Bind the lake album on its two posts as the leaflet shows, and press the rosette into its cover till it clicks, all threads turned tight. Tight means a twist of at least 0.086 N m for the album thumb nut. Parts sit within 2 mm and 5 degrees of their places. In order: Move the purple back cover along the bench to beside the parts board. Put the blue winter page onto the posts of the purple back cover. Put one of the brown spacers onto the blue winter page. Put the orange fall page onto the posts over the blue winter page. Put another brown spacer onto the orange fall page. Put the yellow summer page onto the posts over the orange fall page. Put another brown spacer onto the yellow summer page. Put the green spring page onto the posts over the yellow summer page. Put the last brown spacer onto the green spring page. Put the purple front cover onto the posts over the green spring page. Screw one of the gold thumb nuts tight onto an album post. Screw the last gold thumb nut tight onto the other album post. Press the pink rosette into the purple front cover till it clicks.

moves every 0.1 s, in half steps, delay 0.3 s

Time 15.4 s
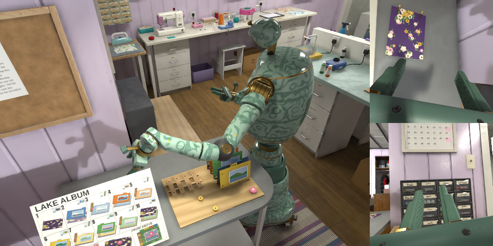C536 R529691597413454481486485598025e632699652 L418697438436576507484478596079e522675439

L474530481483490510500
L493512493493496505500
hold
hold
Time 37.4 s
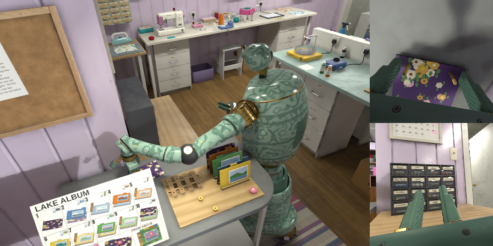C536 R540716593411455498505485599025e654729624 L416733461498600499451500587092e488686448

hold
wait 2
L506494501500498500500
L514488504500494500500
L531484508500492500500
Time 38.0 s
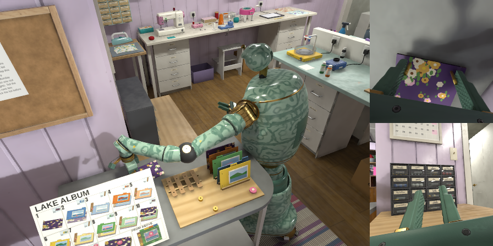C536 R540716593411455498505485599025e654729624 L416733461500600500451500587075e488686449

L549488514500488498500
L568492520500484498500
L583496526500480498500
L591498529502478498500
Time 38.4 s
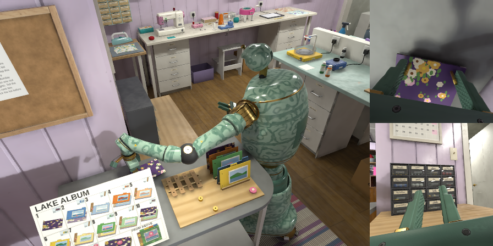C536 R540716593411455498505485599025e654729624 L421730462499600499447500585075e492683441

L593500530502478496500
L595502530502478496500
L595502532502478496500
L595500530502478496500
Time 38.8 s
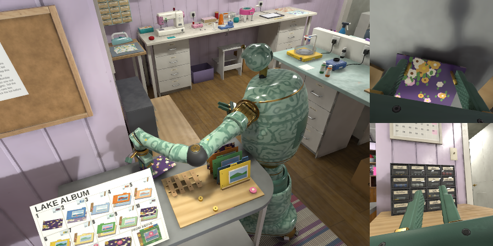C536 R540716593411454498505485599025e654729624 L437729468498600499435500576075e500668429

L589502529500478498500e526450489
L576504523500480498500e521466491
L560506520502486498500
L541508513502490498500
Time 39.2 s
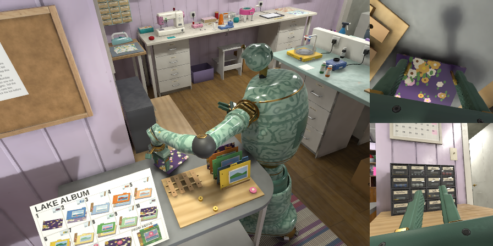C536 R540716593411454498505485599025e654729624 L457729475499600499424500564075e507654426

L523510509
L510508503
hold
hold
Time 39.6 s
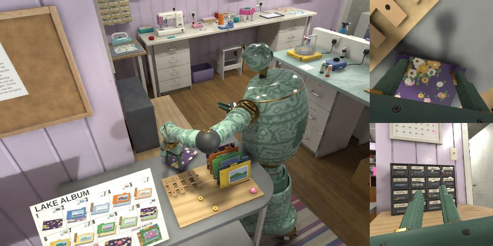C536 R540716593411454498505485599025e654729624 L468730478500600500418500557075e509650425

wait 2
L500504500
L500506500500498500500
L502508500
L502508500500500500500
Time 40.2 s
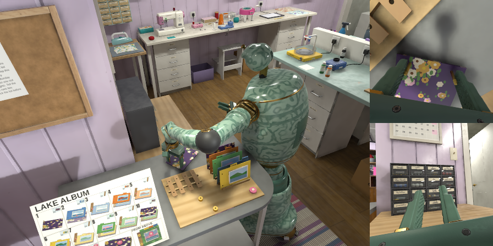C536 R540716593411455498505485599025e654729624 L469731479500600500418500557075e509650425

L500508500
L500508500
L502502500
hold
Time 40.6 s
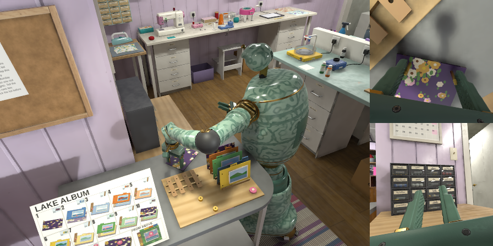C536 R540716593411455498505485599025e654729624 L469733479500600500417500556075e508651425

L500500500
hold
hold
hold
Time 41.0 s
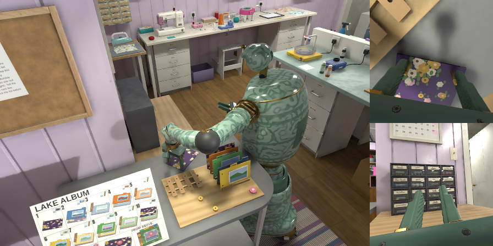C536 R540716593411455498505485599025e654729624 L469733479500600500417500556075e508651425

L500502500500500500515
hold
hold
hold
L500500498
